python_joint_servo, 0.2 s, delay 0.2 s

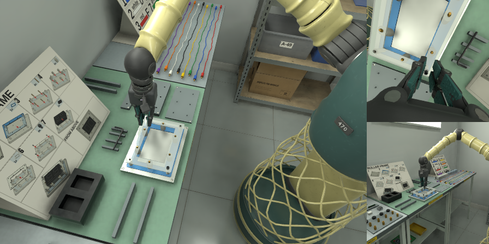R joints 130 40 33 103 117 59 156, 744 -299 927, -1 0 -100, 90 -44 -1, 18. Torso joints 605. Base. Camera 843 234 1568, -26 -57 -77, -94 34 6
arm.servo_j([2.270, 0.703, 0.573, 1.798, 2.045, 1.031, 2.717])
arm.gripper.move(0.018)
torso.move(0.605)
base.move(0.000, 0.000, 0.000)

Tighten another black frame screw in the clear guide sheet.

arm.servo_j([2.241, 0.751, 0.639, 1.819, 1.982, 1.079, 2.210])
